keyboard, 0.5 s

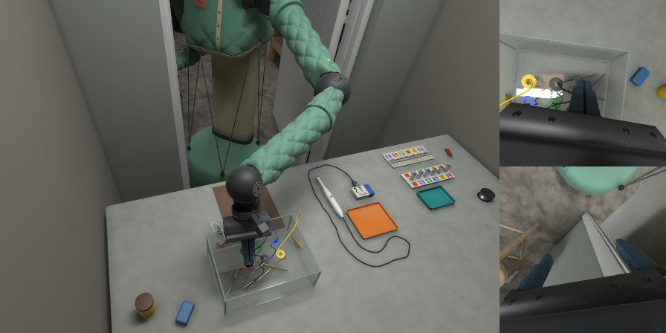R -343 1005 1345, 4 99 -16, 97 -8 -22, 110. L 45 760 397, 10 90 -43, -98 0 -22, 2. Camera 1678, 5 72 69, 100 -6 0

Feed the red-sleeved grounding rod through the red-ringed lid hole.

L> a1 z6
